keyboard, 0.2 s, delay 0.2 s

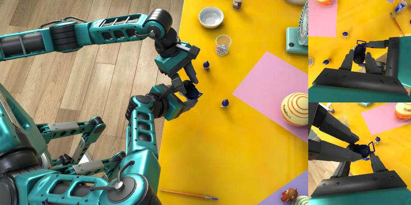R 17 842 403, 56 67 49, 66 0 -75, 59. L 26 806 423, 35 85 -39, -75 1 -66, 37. Camera 932, -8 91 41, 100 9 0

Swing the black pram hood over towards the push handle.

R> x6 L> d2 r4 s3 x3
